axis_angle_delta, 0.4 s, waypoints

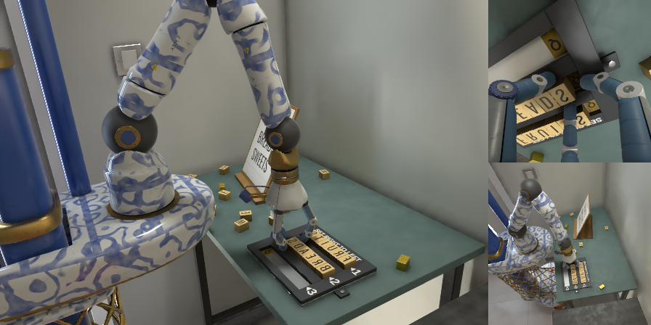R 339 -156 30, 2 0 -100, 86 52 1, 39, tips 0 -29 146, 20 12 144, -26 16 147. Base. Camera -68 -804 523, 40 84 -36, 89 -46 -8

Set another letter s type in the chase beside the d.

position: 0.0 0.1 0.7; gripper: 4.2; thumb: 0.0 -0.2 0.0; index: 0.1 0.0 0.0; middle: -0.1 0.1 0.0
